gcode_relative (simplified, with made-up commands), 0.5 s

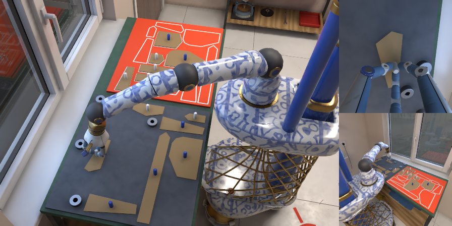R 662 331 40, 16 2 -99, 77 -63 12, 12, tips 0 -15 147, 12 7 147, -12 7 147. Base. Camera 229 1014 1233, 12 -61 -78, -98 -20 0

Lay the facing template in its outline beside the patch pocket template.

G91 G1 X-0.3 Y-2.9 Z27.6 A0.0 B0.0 C0.5 S0.0
M100 (thumb) 0.0 8.3 -4.1
M100 (index) -10.8 -6.2 -6.6
M100 (middle) 10.9 -6.3 -6.7
